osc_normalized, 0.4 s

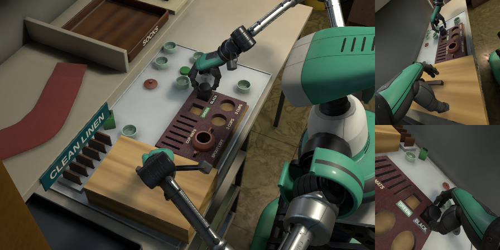R 518 -137 884, 1 4 -100, 99 17 1, 45, tips 15 15 125, 24 76 126, 7 75 125, -10 42 58, -22 41 52. L 467 298 957, -1 -1 -100, -42 91 0, 81, tips 15 1 124, 23 -95 125, 6 -94 125, -10 -40 66, -21 -39 60. Base. Camera 202 840 1866, 24 -61 -76, -93 -36 0

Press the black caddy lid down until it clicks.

[0.002, 0.000, 0.024, 0.000, 0.000, 0.000, 0.03, 0.000, 0.008, 0.000, -0.006, -0.002, 0.000, 0.000, 0.000, 0.000, 0.001, -0.003, 0.024, -0.005, -0.003, 0.025, 0.000, 0.000, 0.000, 0.000, 0.000, 0.000, -0.68, 0.000, 0.000, 0.000, 0.000, 0.000, 0.000, 0.000, 0.000, 0.000, 0.000, 0.000, 0.000, 0.000, 0.000, 0.000, 0.000, 0.000, 0.000]
